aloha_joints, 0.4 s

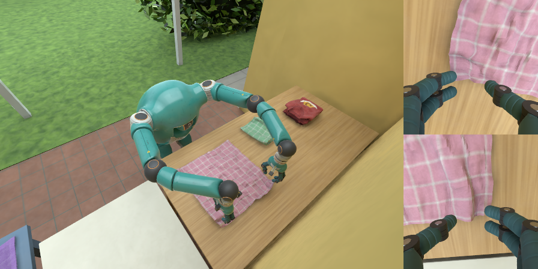R joints 122 48 -74 57 -86 97 -137, 660 -165 886, 0 0 -100, 100 -10 0, 37, tips 0 -28 146, 12 26 146, -12 26 146. L joints 131 43 -98 46 -67 89 -142, 682 159 886, 0 0 -100, -99 -15 0, 37, tips 0 27 145, 12 -27 146, -12 -26 146. Torso joints 336. Base. Camera 811 -430 1763, -49 42 -76, 63 77 2
[2.294, 0.745, -1.702, 0.799, -1.174, 1.546, -2.483, 0.29, 0.000, 0.027, 0.145, 0.012, -0.027, 0.146, -0.012, -0.026, 0.146, 2.124, 0.833, -1.284, 1.002, -1.496, 1.693, -2.394, 0.29, 0.000, -0.028, 0.146, 0.012, 0.026, 0.146, -0.012, 0.026, 0.146, 0.336, 0.000, 0.000, 0.000]

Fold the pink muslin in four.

[2.273, 0.659, -1.696, 0.624, -1.179, 1.569, -2.592, 0.29, 0.000, 0.027, 0.145, 0.012, -0.027, 0.146, -0.012, -0.026, 0.146, 2.102, 0.834, -1.287, 1.016, -1.506, 1.667, -2.387, 0.29, 0.000, -0.028, 0.145, 0.012, 0.027, 0.146, -0.012, 0.026, 0.146, 0.336, 0.000, 0.000, 0.000]
